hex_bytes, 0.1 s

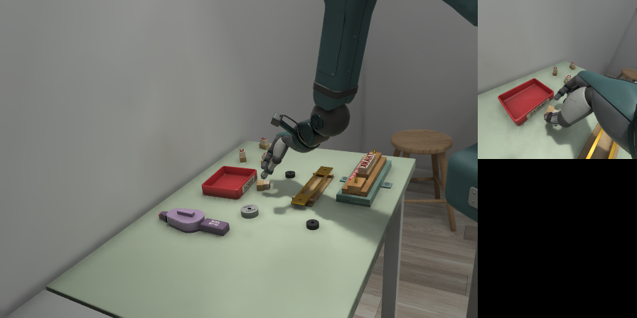R 24 418 921, -61 79 4, 5 -1 100, 20, tips 15 23 124, 16 72 125, 6 44 74. Base. Camera 473, -4 39 92, 100 10 0

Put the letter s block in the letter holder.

7D48088147E382C832C7D800800800800800800800800800800800800
